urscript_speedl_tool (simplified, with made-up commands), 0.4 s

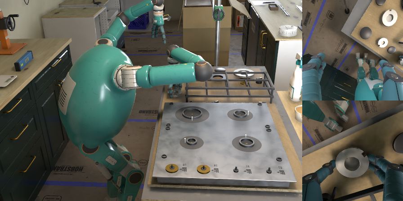R 88 836 1734, 0 100 0, 46 0 89, 72, tips 0 -47 145, 12 42 146, -12 43 147. L 19 637 2094, 0 100 1, 41 1 -91, 126, tips 0 75 145, 12 -74 147, -12 -74 147. Base. Camera 868, -2 45 89, 100 5 0

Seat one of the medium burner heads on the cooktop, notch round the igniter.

right: speedl(in_tool([0.000, 0.000, -0.031, 0.00, 0.00, 0.00]), a=5)
right: rq_move(147)
right: set_thumb([0.000, 0.054, -0.008])
right: set_index([0.000, -0.041, -0.007])
right: set_middle([0.000, -0.041, -0.007])
left: speedl(in_tool([0.000, 0.000, 0.000, 0.00, 0.00, 0.00]), a=5)
left: rq_move(0)
left: set_thumb([0.000, 0.000, 0.000])
left: set_index([0.000, 0.000, 0.000])
left: set_middle([0.000, 0.000, 0.000])
set_base([0.000, 0.000, 0.000])
